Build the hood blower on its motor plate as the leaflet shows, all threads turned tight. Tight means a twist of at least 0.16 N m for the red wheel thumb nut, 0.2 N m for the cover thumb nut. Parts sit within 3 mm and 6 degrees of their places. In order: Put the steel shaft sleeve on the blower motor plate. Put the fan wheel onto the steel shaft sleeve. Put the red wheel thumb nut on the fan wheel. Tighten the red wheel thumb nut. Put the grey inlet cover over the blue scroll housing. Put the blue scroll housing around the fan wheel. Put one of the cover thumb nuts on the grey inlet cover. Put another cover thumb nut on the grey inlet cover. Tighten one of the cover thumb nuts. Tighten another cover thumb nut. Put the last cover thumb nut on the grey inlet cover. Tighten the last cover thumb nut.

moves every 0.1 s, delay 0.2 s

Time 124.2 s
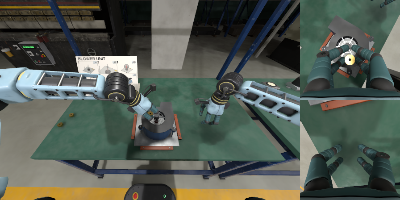C546 R570615326500600500517500599035t519475631i519526631m481527631r481474631e618560266 L506597322551583523543498410009t518512629i519488629m481481631r481518631e406539294 E500546

L548524479503516494500r500476490
L530528486503512494500t500493497i500510496m500523490r500477490
L514522492t500500501i500500501m500515495r500485495
Lt500507503i500491504m500505499r500495499
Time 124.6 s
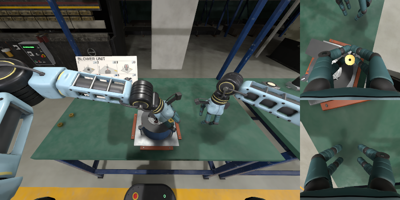C546 R570615326500600500517500599035t519475631i519526631m481527631r481474631e617560266 L525601314559579515526499403000t518507627i519495626m481482631r481518631e417542300 E500546

L501505497i500491503
Lt500505501
Lt500497498i500504498m500514495r500486495
Lt500490496i500514494m500522491r500478491
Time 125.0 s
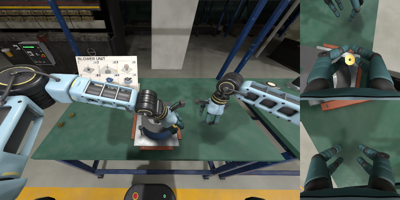C546 R570615326500600500517500599035t519475631i519526631m481527631r481474631e618560266 L529606313563577513520500402006t518512630i519490629m481481631r481519631e420546302 E500546

Lt500488495i500517492m500524489r500476489
hold
R497499499 L497500500t500497499i500505498m500520492r500480492
Lt500504502i500495502m500510497r500490497
